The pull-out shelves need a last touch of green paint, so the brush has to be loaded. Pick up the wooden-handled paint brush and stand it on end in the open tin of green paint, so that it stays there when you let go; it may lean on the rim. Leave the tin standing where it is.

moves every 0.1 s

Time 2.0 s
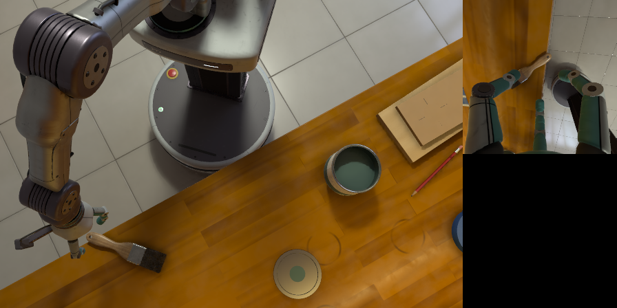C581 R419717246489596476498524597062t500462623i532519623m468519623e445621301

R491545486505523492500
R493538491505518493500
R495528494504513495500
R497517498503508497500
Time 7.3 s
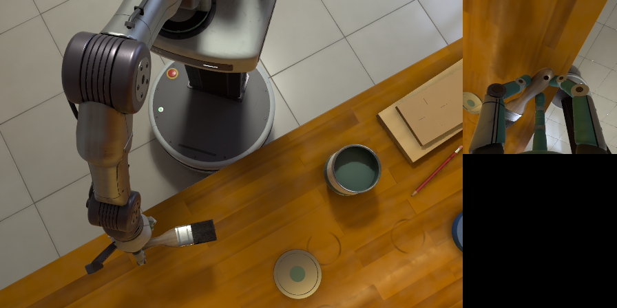C581 R448718241494595471461525589027t500478623i517510623m483510621e459622297

R546477504489474506500i494492496m503495498
R547478505488475506500i494492496m503495498
R547479507488475506500i494492497m503494498
R548480508487475506500i495492497m502494498
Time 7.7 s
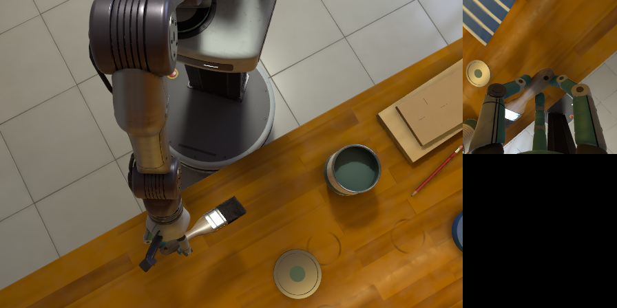C581 R468708242499588453428532562027t500478623i517510622m483510621e469612304

R548481509487476506500i495491497m502494498
R548483510487476506500i495491497m502494498
R549483511486476506500i495491497m502494498
R550484512485476505500i495491497m502494498
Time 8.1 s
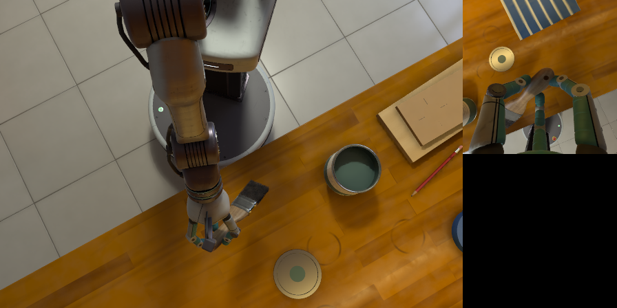C581 R489700244511578438409532525027t500478623i517510622m483510621e477607311

R550485513485476505500i495491497m502494498
R549486515484477505500i495491497m502494498
R549486516484477504500i495491497m501494498
R550488517484478504500i495491497m501494498
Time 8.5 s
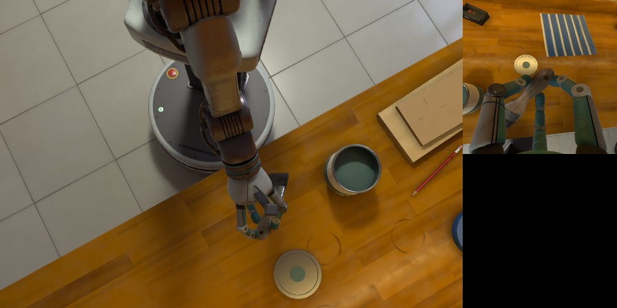C581 R510693250527564428404525486027t500478623i517510622m483510621e485605315

R550489518483479503500i496491497m501494498
R549490519483480502500i496491497m501493498
R548490520483480501500i496492498m501493499
R548492521483481501500i496492498m501493499
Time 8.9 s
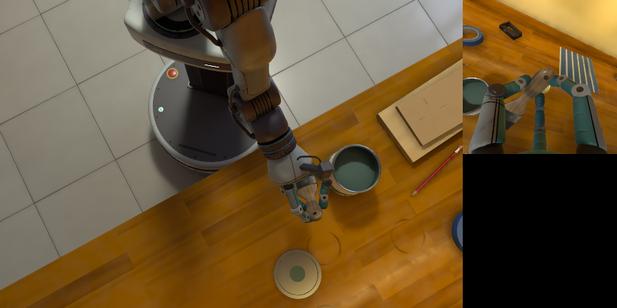C581 R531688257547547425413512453027t500478623i517510622m483510621e494607317

R548493523483482500500i496492498m501493499
R548495524484483498500i495491497m501493499
R547496525484484497500i495491497m501493499
R543498524486486496500i495491497m501493499
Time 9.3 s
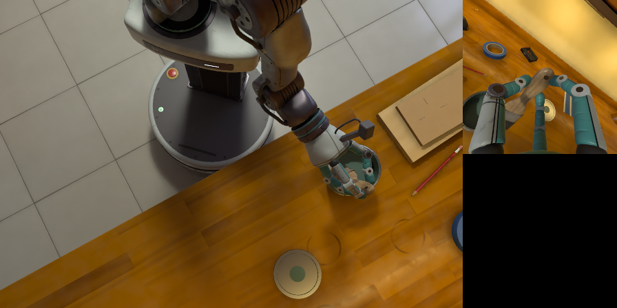C581 R552685266565528430427497432027t500479623i517510623m483510621e505613317

R538500522488488496500i495491497m501493499
R530502518491491496500i495491497m501493498
R521503514495494496500i495491497m501493498
R511503508498497497500i495491497m501493498
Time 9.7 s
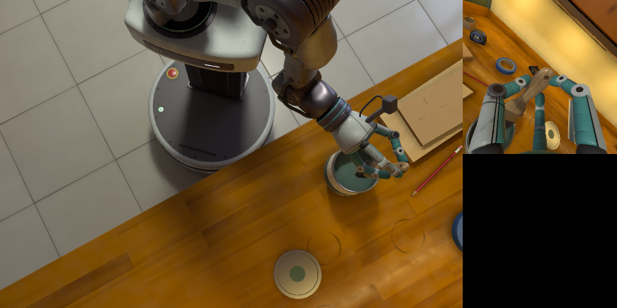C581 R566685273575516436436491423027t500478623i517510623m483510621e514620318

R503501503i495491497m500493499
Ri495491497m500493499
R499499500500500500500i495491497m500493499
R499501499i495491497m501493499
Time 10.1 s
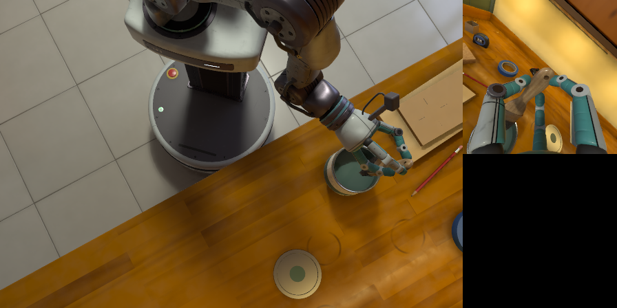C581 R567686274576515437437491423027t500479623i517510623m483510621e515621318

R501506497499500499500i495491497m500493499
R502512495498500499500t500511495i495491496m501493498
R501521495498500499500i495491497m501493498
R500528497497500498500i495491497m500493498
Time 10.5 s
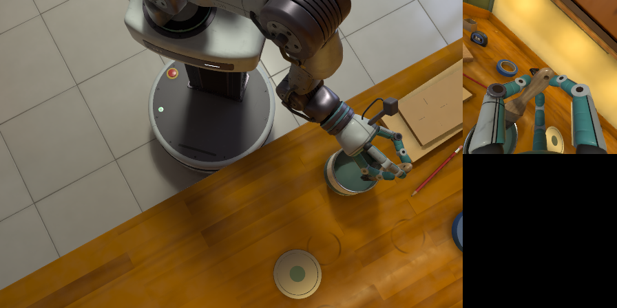C581 R568691273576512436437490423027t500479623i517510622m483510621e518627315

R499533498497500497500i495492497m500493499
R499534499498500497500i495491497m500493499
R499530500498500497500i495491497m500493499
R498524500498500498500i495491497m501493499
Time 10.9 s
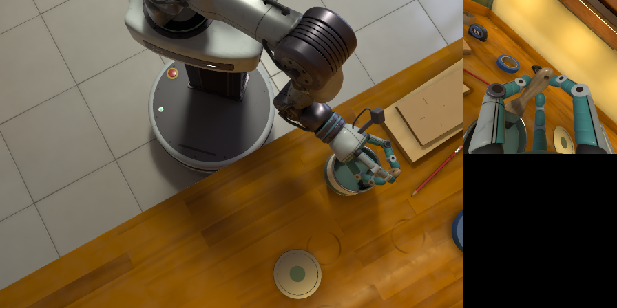C581 R568705272576507436437489423027t500479623i517510623m483510621e524643310

R498517500499500499500i495491497m500493499
R499511500499500499500i495491497m500493499
R499507500i495491497m500493499
R499505499i495491497m500493499
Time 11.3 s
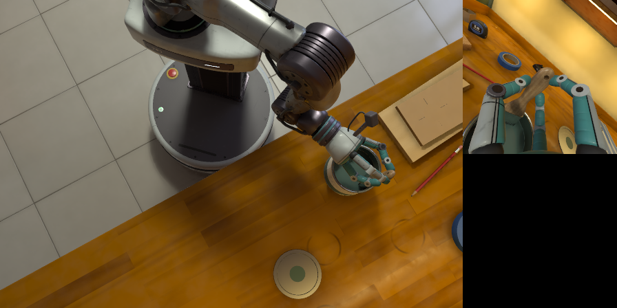C581 R568711272577504436437489424027t500479623i517510623m483510621e525651309

R499503499i495491497m500493499
Ri495491497m500493499
Ri495491497m500493499
R498499500i495491497m500493499
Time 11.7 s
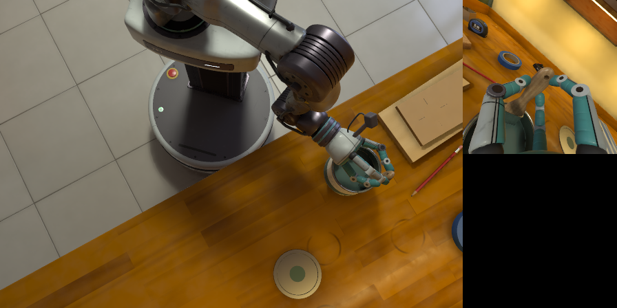C581 R569712272576505436436489424027t500479623i517510623m483510621e525651309

Ri495491497m500493499
Ri495491497m500493499
R499499500500500499500i495491497m500493499
Ri495491497m500493499
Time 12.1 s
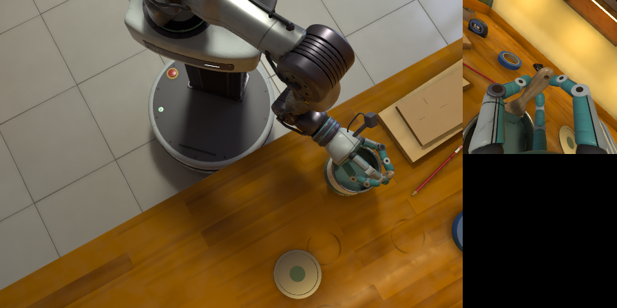C581 R569711272576504436436489424027t500479623i517510623m483510621e525651309

Ri495491497m500493499
Ri495491497m500493499
Rt500510496i494494497m501496499
Rt500504499i498496499m500497500
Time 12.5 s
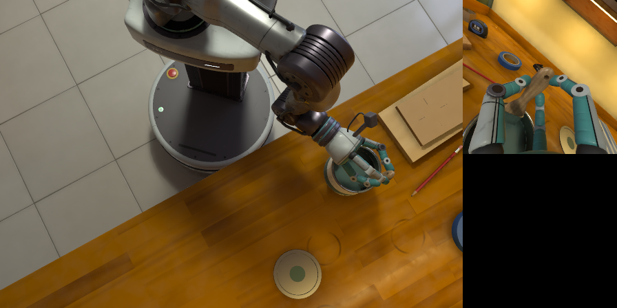C581 R569711272577504436436489424027t500479623i517510623m483510621e525651309

Rt500499500i501500500m499500500
Rt500497500i502501500m498501500
Rt500496500i504502500m496502500
Rt500488500i512507500m488507501
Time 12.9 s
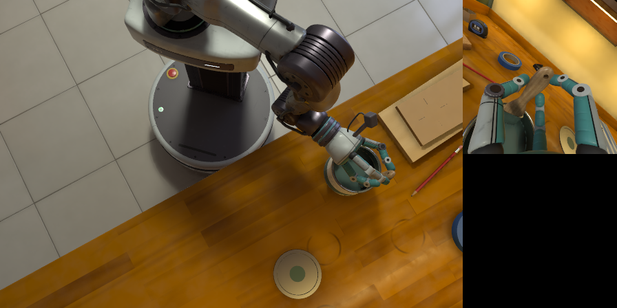C581 R569711272577504436436489424032t500475623i519511623m481511621e525652309

hold
Rt500492500m491505501
Ri504502500
hold
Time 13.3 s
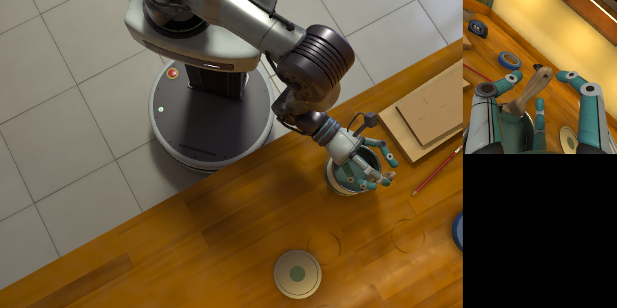C581 R569711272577504436436489424055t500465623i530517623m471517623e525652309

hold
R495498502501500502500
R491496505503500504500
R489492507504500505500
